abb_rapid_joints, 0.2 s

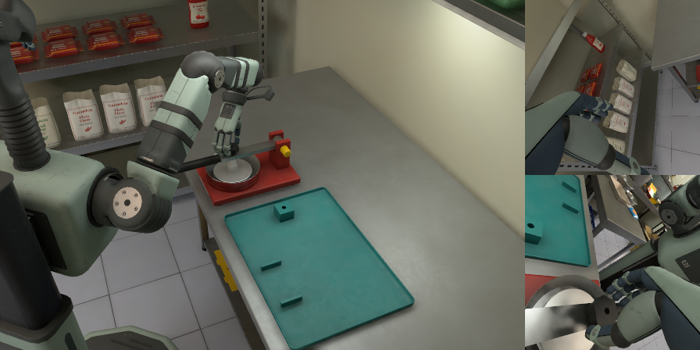R joints 132 8 -5 74 -46 -96 -136, 462 -244 129, 1 -1 -100, -100 8 -1, 48, tips 12 9 104, 18 69 105, 4 70 105, -10 70 102. L joints 168 -14 -59 106 -61 -33 1, 428 343 320, 0 0 -100, -100 0 0, 81, tips 13 10 103, 18 -89 104, 3 -89 105, -11 -90 102. Torso joints 598. Base. Camera -524 -677 915, 73 26 -64, 33 -95 -1
T_ROB_R: MoveAbsJ [132.4,7.8,-4.9,74.3,-46.5,-95.9,-136.0], vmax, fine, tool0;
T_ROB_R: g_MoveTo 47.9;
T_ROB_R: Set_thumb [12.5,9.1,104.5];
T_ROB_R: Set_index [17.7,69.5,105.0];
T_ROB_R: Set_middle [3.7,69.7,105.4];
T_ROB_R: Set_ring [-10.5,69.9,102.4];
T_ROB_L: MoveAbsJ [167.7,-14.3,-59.1,106.0,-60.6,-32.5,0.7], vmax, fine, tool0;
T_ROB_L: g_MoveTo 80.6;
T_ROB_L: Set_thumb [12.6,10.3,103.3];
T_ROB_L: Set_index [17.7,-89.0,104.3];
T_ROB_L: Set_middle [3.4,-89.5,105.3];
T_ROB_L: Set_ring [-10.5,-90.1,102.1];
Set_torso [598.1];
Set_base [0.0,0.0,0.0];

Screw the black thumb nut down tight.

T_ROB_R: MoveAbsJ [132.3,7.9,-4.9,74.0,-46.4,-96.1,-136.0], vmax, fine, tool0;
T_ROB_R: g_MoveTo 48.2;
T_ROB_R: Set_thumb [12.3,9.3,104.5];
T_ROB_R: Set_index [17.7,68.8,105.0];
T_ROB_R: Set_middle [3.7,69.8,105.4];
T_ROB_R: Set_ring [-10.4,70.1,102.4];
T_ROB_L: MoveAbsJ [167.7,-14.3,-59.1,105.9,-60.6,-32.5,0.7], vmax, fine, tool0;
